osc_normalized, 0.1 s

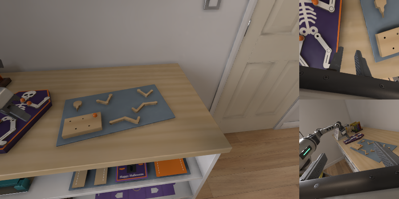R 384 -233 313, 3 100 -7, 99 -4 -11, 110. L 342 469 87, 30 1 -95, 1 -100 0, 28. Camera 123 18 401, 76 17 -63, 21 -98 0

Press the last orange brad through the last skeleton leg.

[0.000, 0.000, 0.000, 0.000, 0.000, 0.000, -1.00, 0.080, -0.135, 0.003, 0.002, -0.003, 0.026, 0.50]
